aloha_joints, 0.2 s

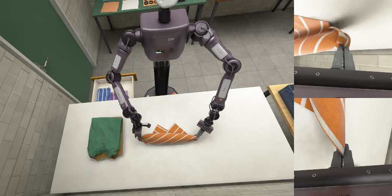R joints 35 35 -53 71 -30 -39 -13, 632 -233 880, 53 0 -85, 85 0 53, 2. L joints 62 43 -115 62 10 14 -99, 631 228 877, 59 -52 -62, 65 76 -2, 2. Torso joints 887. Base. Camera 844 -85 2014, -45 -6 -89, 3 100 -9
[1.076, 0.750, -2.009, 1.079, 0.166, 0.245, -1.728, 0.02, 0.609, 0.617, -0.923, 1.240, -0.517, -0.682, -0.219, 0.02, 0.887, 0.000, 0.000, 0.000]

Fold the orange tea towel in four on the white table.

[1.074, 0.743, -2.007, 1.069, 0.166, 0.247, -1.726, 0.00, 0.612, 0.613, -0.923, 1.232, -0.518, -0.680, -0.222, 0.01, 0.887, 0.000, 0.000, 0.000]
